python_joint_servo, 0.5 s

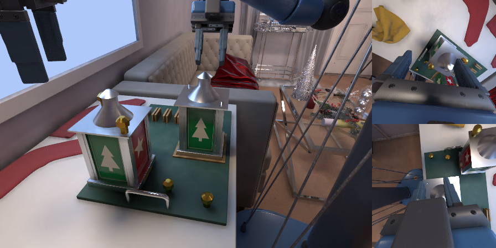R joints -1 -14 128 36 -102 -66, 358 -81 1060, 11 57 -81, 98 -19 0, 42. L joints -14 37 73 1 -108 -155, 630 73 1097, 3 -2 -100, 18 -98 3, 94. Torso joints 845. Base. Camera 439 402 1179, -5 -86 -51, -100 6 0
right.servo_j([-0.026, -0.246, 2.229, 0.624, -1.784, -1.155])
right.gripper.move(0.042)
left.servo_j([-0.249, 0.651, 1.279, 0.014, -1.891, -2.709])
left.gripper.move(0.094)
torso.move(0.845)
base.move(0.000, 0.000, 0.000)

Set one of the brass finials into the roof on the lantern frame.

right.servo_j([-0.528, -0.085, 1.962, 0.276, -1.701, -0.967])
left.servo_j([-0.248, 0.650, 1.280, 0.015, -1.892, -2.709])
